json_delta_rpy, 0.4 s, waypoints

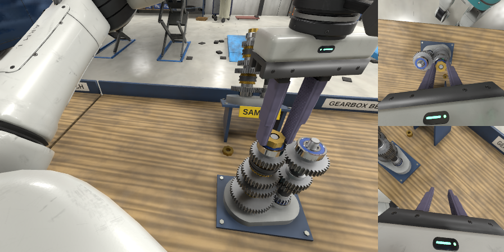R 593 -173 145, 19 41 -89, 91 -41 0, 46. L 408 89 240, 0 -1 -100, -71 70 0, 34. Base. Head 40 40. Camera 135 54 457, 58 49 -64, 65 -76 0

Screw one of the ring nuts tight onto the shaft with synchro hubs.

{"right": {"position": {"x": 0.1, "y": 0.3, "z": -0.1}}, "left": {"position": {"x": 0.7, "y": 2.3, "z": -0.1}, "rotation": {"roll": 0.4, "pitch": -0.3, "yaw": -49.9}, "grip": 0.00}}
